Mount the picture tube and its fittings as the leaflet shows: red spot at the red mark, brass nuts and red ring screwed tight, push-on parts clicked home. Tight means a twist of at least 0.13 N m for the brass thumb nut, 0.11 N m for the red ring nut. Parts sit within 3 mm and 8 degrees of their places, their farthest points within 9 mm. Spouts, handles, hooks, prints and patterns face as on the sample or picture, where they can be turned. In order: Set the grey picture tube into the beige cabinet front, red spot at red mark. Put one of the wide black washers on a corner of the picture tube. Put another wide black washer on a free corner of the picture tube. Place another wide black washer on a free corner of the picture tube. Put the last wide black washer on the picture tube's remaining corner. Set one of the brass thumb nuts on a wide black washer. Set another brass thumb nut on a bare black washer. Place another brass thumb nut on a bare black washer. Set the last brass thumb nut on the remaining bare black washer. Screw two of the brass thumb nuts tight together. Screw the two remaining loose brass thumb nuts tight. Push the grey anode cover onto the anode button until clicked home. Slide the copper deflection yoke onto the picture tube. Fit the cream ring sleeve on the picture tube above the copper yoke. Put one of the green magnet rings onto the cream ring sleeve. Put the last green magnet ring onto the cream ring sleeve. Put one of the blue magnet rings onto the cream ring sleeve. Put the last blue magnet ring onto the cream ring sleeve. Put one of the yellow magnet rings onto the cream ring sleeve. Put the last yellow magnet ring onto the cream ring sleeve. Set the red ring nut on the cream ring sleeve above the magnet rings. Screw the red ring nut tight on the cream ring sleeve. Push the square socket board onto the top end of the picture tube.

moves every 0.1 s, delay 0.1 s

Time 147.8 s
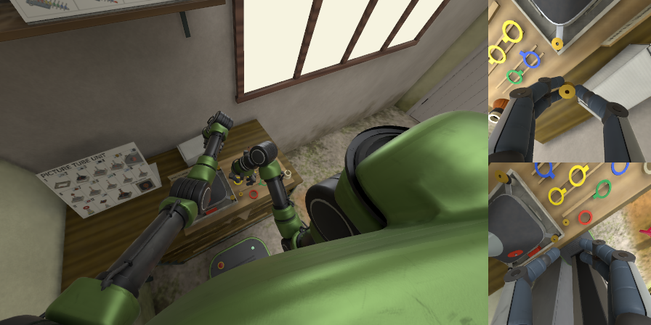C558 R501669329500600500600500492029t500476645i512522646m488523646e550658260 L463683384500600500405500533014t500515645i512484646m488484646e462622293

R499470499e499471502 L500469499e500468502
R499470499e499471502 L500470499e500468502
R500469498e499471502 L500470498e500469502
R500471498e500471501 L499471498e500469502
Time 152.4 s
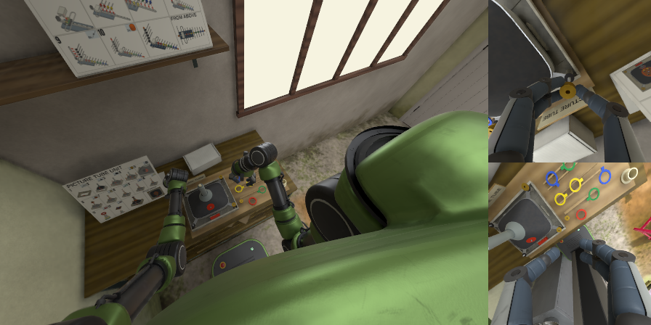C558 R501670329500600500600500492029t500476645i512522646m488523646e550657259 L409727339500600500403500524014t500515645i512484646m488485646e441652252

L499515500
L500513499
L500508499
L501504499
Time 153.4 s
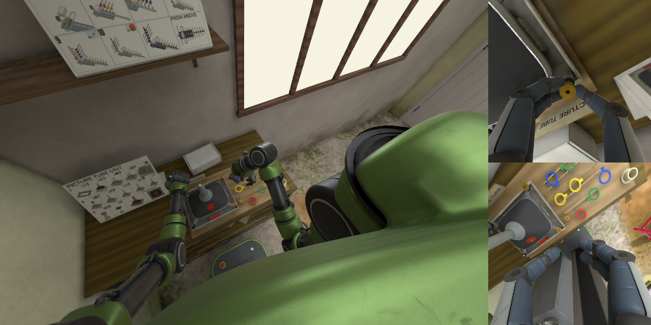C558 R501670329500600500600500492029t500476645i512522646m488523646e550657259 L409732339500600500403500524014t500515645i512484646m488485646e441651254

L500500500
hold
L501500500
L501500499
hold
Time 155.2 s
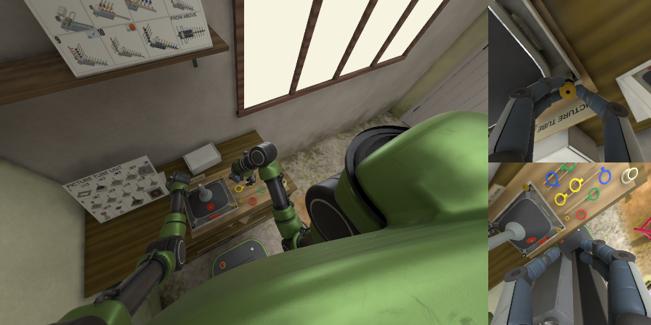C558 R501670329500600500600500492029t500476645i512522646m488523646e550657259 L409735340500600500403500524014t500515645i512485646m488485645e440651255

hold
Lt500495498i500504499m500504499
Lt500499500i500499500m500501500
Lt500501500i500498500m500499500
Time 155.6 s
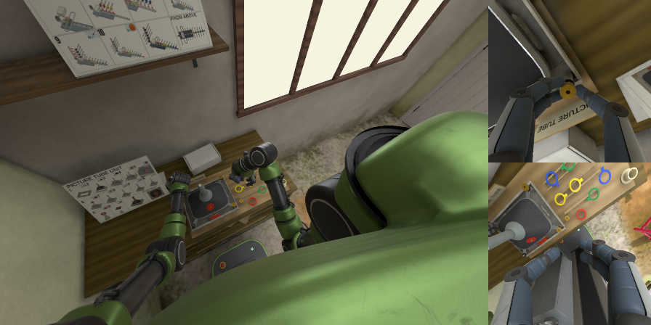C558 R501670329500600500600500492029t500476645i512522646m488523646e550657259 L409735340500600500403500524014t500516646i512485646m488484646e440651255

Lt500502500i500497500m500497500
Lt500504500i500496500m500496500
Lt500507499i500495500m500494500
Lm500494500
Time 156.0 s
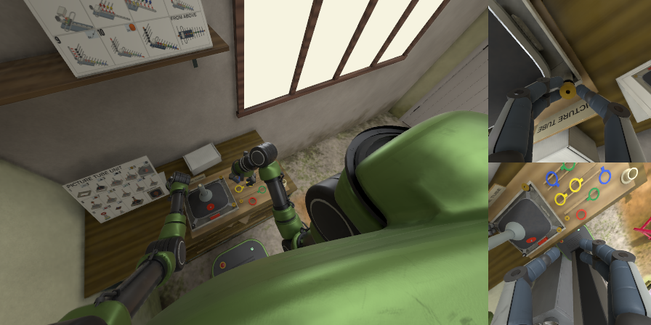C558 R501670329500600500600500492029t500476645i512522646m488523646e550657259 L409735339500600500403500524020t500519646i512481646m488482646e440651255

Lt500504500m500497501
Li500499501
hold
hold
Lt500499500
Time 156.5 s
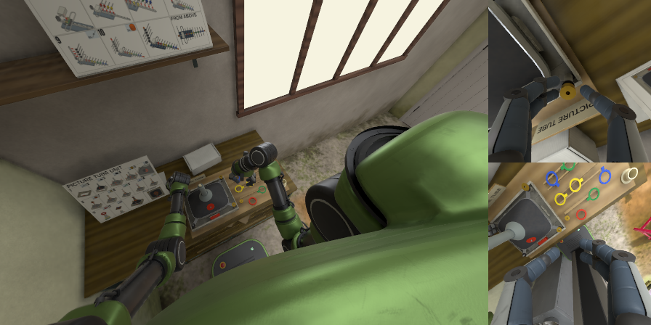C558 R501670329500600500600500492029t500476645i512522646m488523646e550657259 L409735340500600500403500524030t500524646i512477647m488477647e440651255

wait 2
R501493505500502500500 L500491499
R503486512500503500500 L501482498
R504475522500506499500 L505471494
R506469528500507499500 L511464488
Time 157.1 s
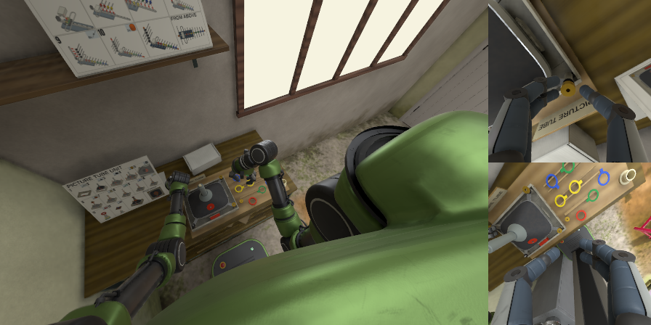C558 R502668331500600500600500490029t500476645i512522646m488523646e549657261 L409732339500600500403500524030t500524646i512477647m488477647e441651254

R505470527500507499500 L522464476500502500500
R505475522500506500500 L534469465500503499500
R503484513 L543474457500504499500
R502491505 L549477454500505500500
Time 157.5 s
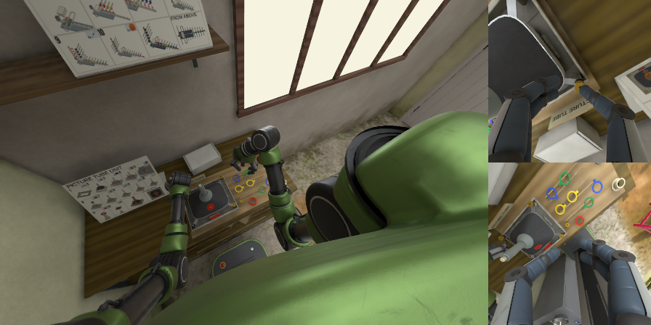C558 R503659340500600500598500482029t500476645i512522646m488523646e544657274 L418721330500600500403500526030t500524646i512477647m488477647e445656239

L552479456500506500500
L555482459500507500500
L558484464500509499500
L561488470499511499500
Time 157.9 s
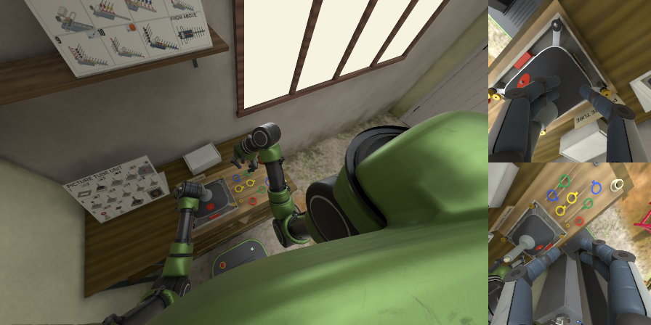C558 R503658341500600500598500482029t500476645i512522646m488523646e543657276 L435714317500600501406500533030t500524646i512477647m488477647e447658225

L565492478499513499500
L567497487500514500500
L568504497500514500500
L568510507500513499500
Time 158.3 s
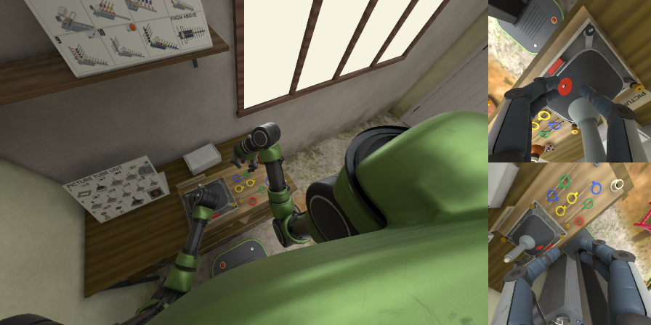C558 R503658341500600500598500482029t500476645i512522646m488523646e544657275 L456713312499600500412499547030t500524646i512477647m488477647e446658220

L566517516500511499500
L563522522500510499500
L559526526500508499500
L557529529500507499500
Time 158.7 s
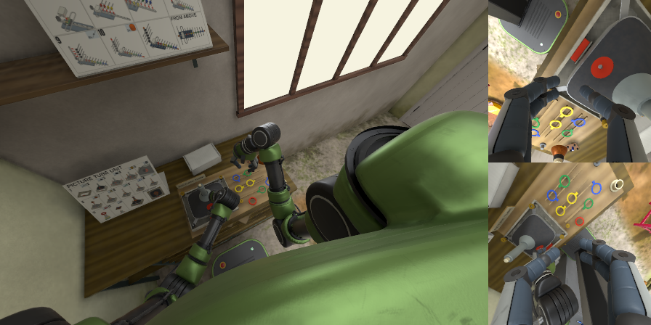C558 R503658341500600500598500482029t500476645i512522646m488523646e543657275 L474718317500600500417499556030t500524646i512477647m488477647e450657228

L554530532500506499500
L551532533500505499500
L543535530500504499500
L534537525
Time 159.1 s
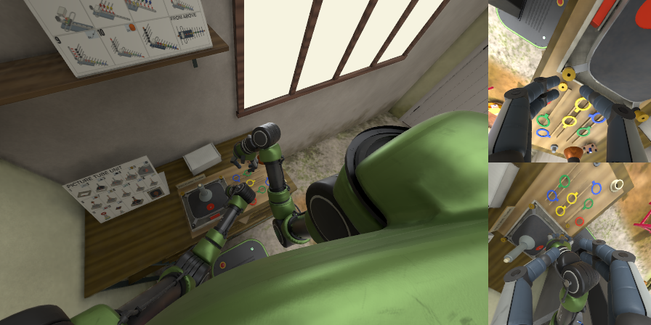C558 R503658341500600500598500482029t500476645i512522646m488523646e543657275 L491728327500600500421500561030t500524646i512477647m488477647e459654242

L521533515
L511526507
L503516501
L500508499
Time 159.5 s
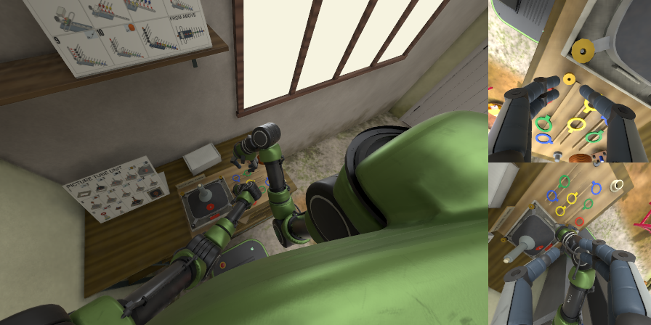C558 R503658341500600500598500482029t500476645i512522646m488523646e543657275 L498739332500600499422501562030t500524646i512477647m488477647e468648254

hold
L499501499
hold
hold
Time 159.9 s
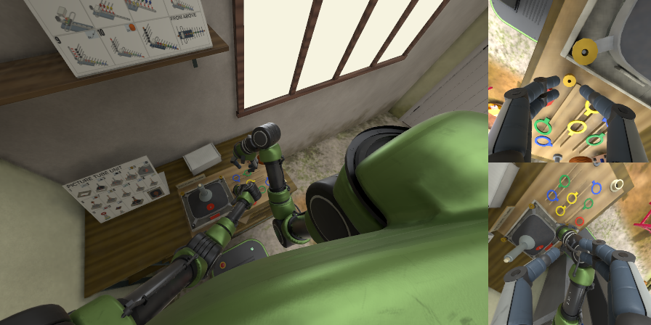C558 R503658341500600500598500482029t500476645i512522646m488523646e543657275 L498740332501600500422501562030t500524646i512477647m488477647e469648255

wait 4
R499499498
R499499498
hold
R499499498
hold
hold
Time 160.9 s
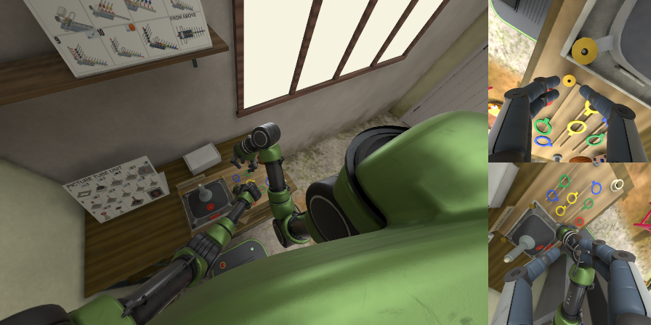C558 R503658340500600500598500482029t500476645i512522646m488523646e543657275 L498740332501600500422501562030t500524646i512477647m488477647e469648255

L500505499501501500500
L500511499
L500516499
L499518499
L499517498
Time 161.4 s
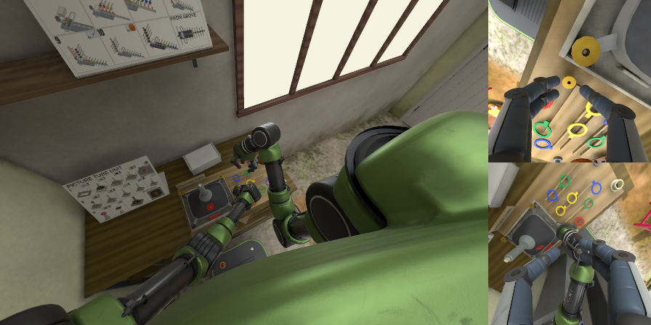C558 R503658340500600500598500482029t500476645i512522646m488523646e543657275 L498743332500600500422500563030t500524646i512477647m488477647e470647257

L499514498
hold
L500504498
hold
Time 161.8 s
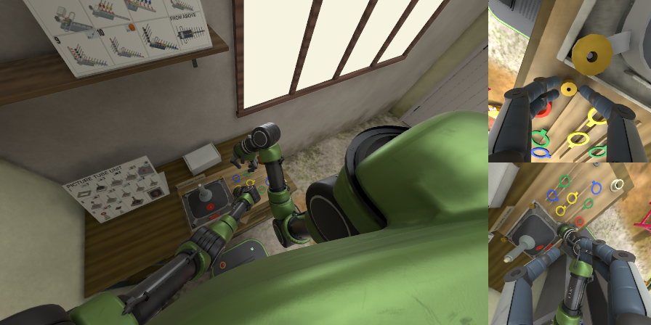C558 R503658340500600500598500482029t500476645i512522646m488523646e543657275 L498748332500600500422500563030t500524646i512477647m488477647e472645260

hold
hold
Lt500496500i500505500m500505500
Lt500495500i500506500
Lt500495500i500506500m500506500
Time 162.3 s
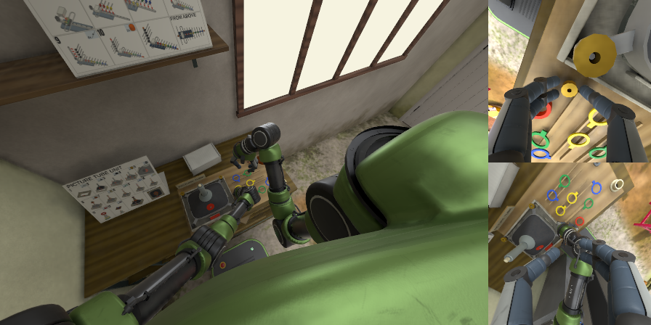C558 R503658340500600500598500482029t500476645i512522646m488523646e543657275 L498749332501600500422500563028t500523646i512478647m488478647e472645260

L499499499t500495500i500506500m500506500
Lt500495500i500506500m500505500
Lt500500499i500501500m500506500
Lt500501500m500506500
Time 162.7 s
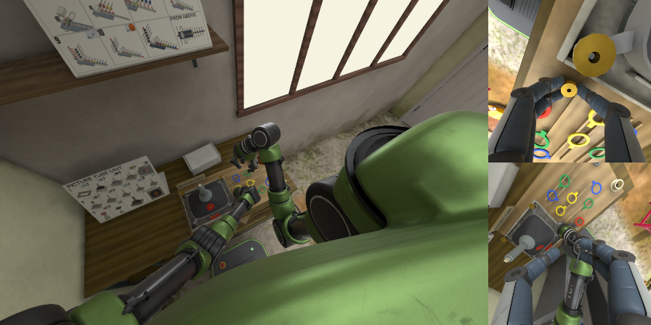C558 R503658340500600500598500482029t500476645i512522646m488523646e543657275 L498748332501600500422500563017t500518646i512484648m488485647e472645260

Lt500496499i500505498m500502499
Lt500491497i500507497m500502498
Lt500490497i500507498m500502498
Lt500491497i500507498m500505498
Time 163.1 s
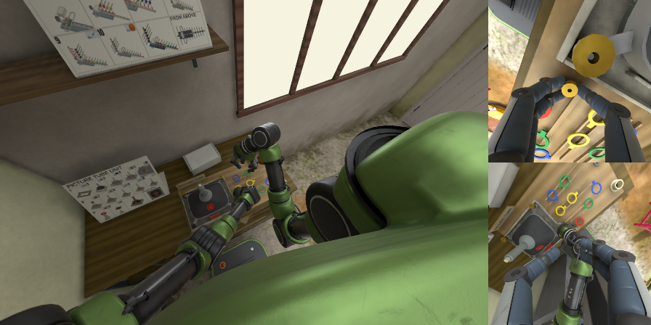C558 R503658340500600500598500482029t500476645i512522646m488523646e543657275 L498748332501600500422500563015t500518646i512485647m488487647e472645260

Li500508498m500506498
hold
Li500509497
hold
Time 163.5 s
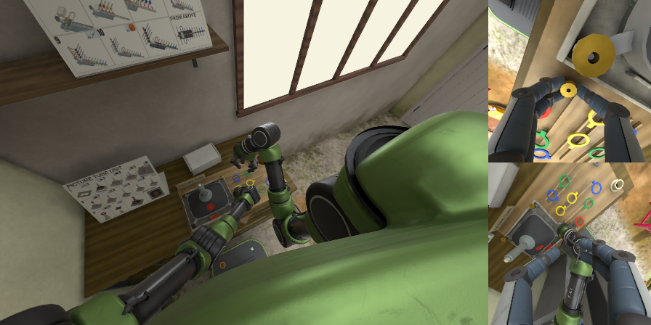C558 R503658340500600500598500482029t500476645i512522646m488523646e543657275 L498748332501600500422500563014t500517645i512485647m488486647e472645260

hold
L500491499
L500481498
L500467494500501500500
L499457487
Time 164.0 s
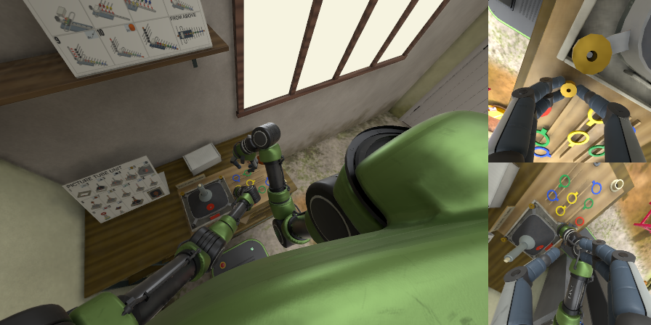C558 R503658340500600500598500482029t500476645i512522646m488523646e543657275 L498745332501600500422500563014t500517645i512485647m488486647e470647256

L496449475
L491448464t500491497i500510497m500507498
L480453456500498500500t500489496i500511496m500508497
L468460453500495500500
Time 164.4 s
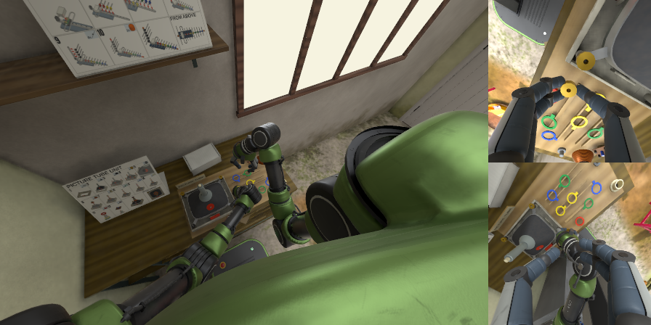C558 R503658340500600500598500482029t500476645i512522646m488523646e543657275 L497732326501600501423500564014t500517645i512485647m488487647e464652246

L456470453499491501500
L448478455499488501500
L443487457499486500500
L440492460500484500500
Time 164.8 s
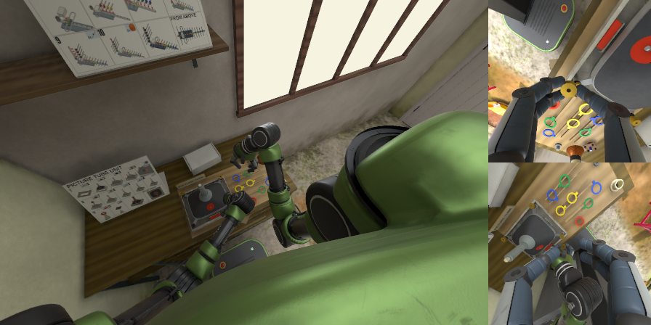C558 R503658341500600500598500482029t500476645i512522646m488523646e543657275 L483720311500600500417500556014t500516645i512485647m488487646e450657226

L438496462500483500500
L437498463500482501500
L437499466500482501500
L436498468500482501500
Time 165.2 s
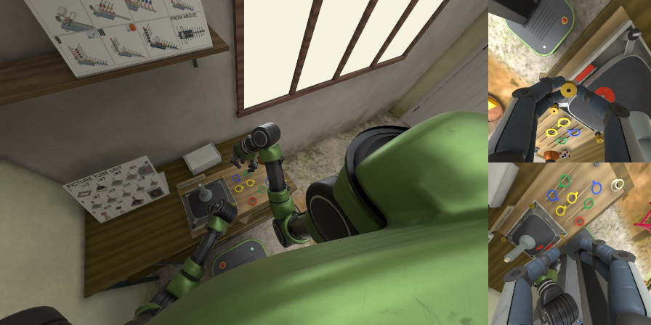C558 R503658341500600500598500482029t500476645i512522646m488523646e543657275 L463719299501600501408501539014t500516645i512485647m488487646e443657212

L434497474500481501500
L434498482500481501500
L440503496500481501500
L449509508500484501500
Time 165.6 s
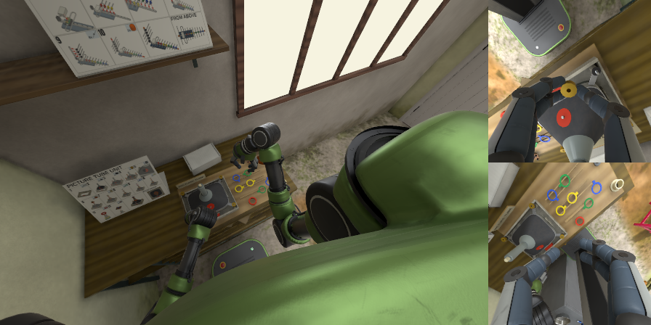C558 R503658341500600500598500482029t500476645i512522646m488523646e544657276 L445719292501600501402501522014t500516645i512485647m488487646e443656204

L466514512500489501500
L482516509
L493513504500497501500
L498508501t500491497i500510496m500506498
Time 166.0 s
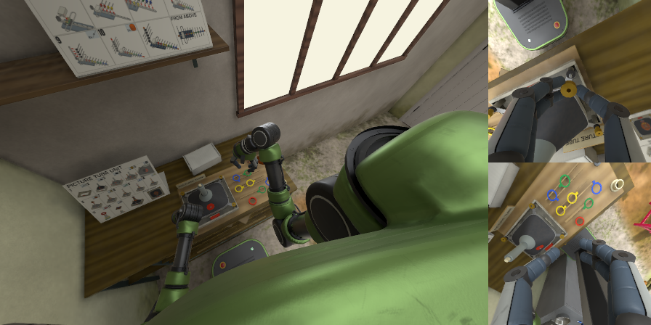C558 R503658341500600500598500482029t500476645i512522646m488523646e544657275 L432722295500600500400500508014t500516645i512485647m488487646e446657207

Lt500493498i500509497m500505498
L500501499500500500500
hold
hold
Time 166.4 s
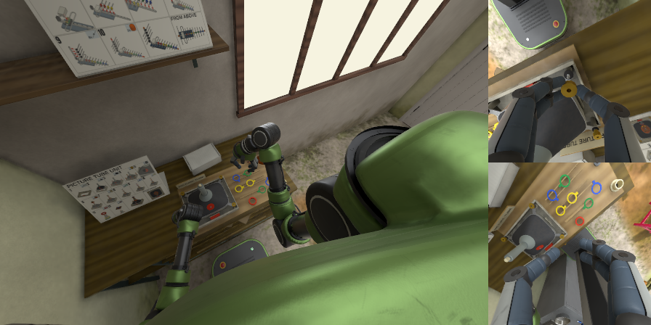C558 R503658341500600500598500482029t500476645i512522646m488523646e544657275 L431724295500600500400500507014t500517646i512485647m488487646e446657208

hold
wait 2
R501500499
hold
hold
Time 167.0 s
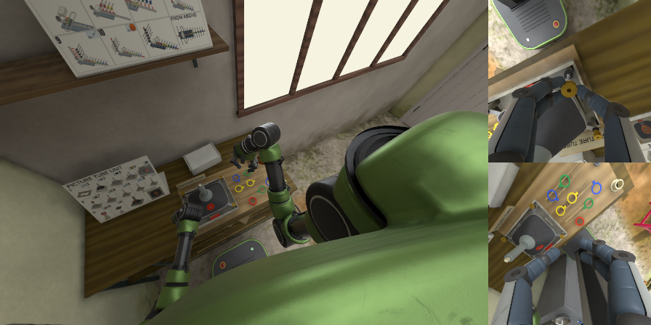C558 R503658341500600500598500482029t500476645i512522646m488523646e544657275 L431725295500600500400500507014t500517646i512485647m488487646e446657208

hold
R501499499 L501505499
L501511499
L501515498
L501516499
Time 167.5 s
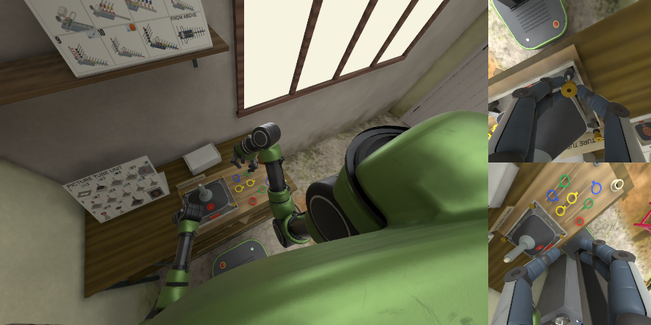C558 R503658341500600500598500482029t500476645i512522646m488523646e544657275 L431727295500600500400500507014t500517646i512485647m488487646e446657209

L501515499
L501512499
L501508499
hold
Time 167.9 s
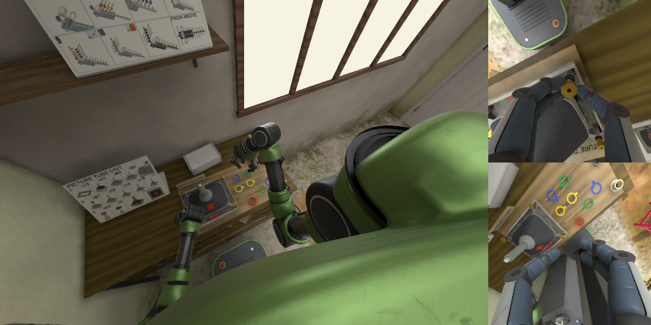C558 R503658341500600500598500482029t500476645i512522646m488523646e544657275 L431731295500600500400500507014t500517646i512485647m488487646e446657209

hold
L500501498
hold
hold
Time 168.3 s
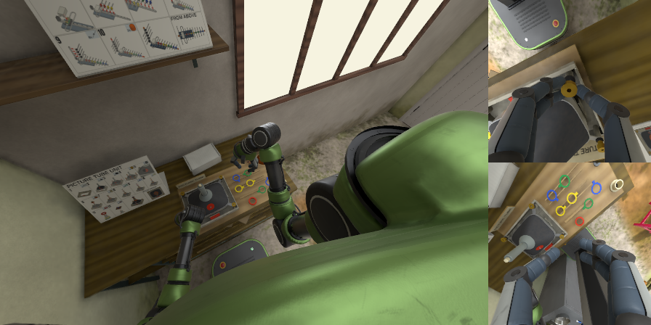C558 R503658341500600500598500482029t500476645i512522646m488523646e544657275 L431732295500600500400500507014t500517646i512485647m488487646e446657209

L500500499
hold
L500501500
hold
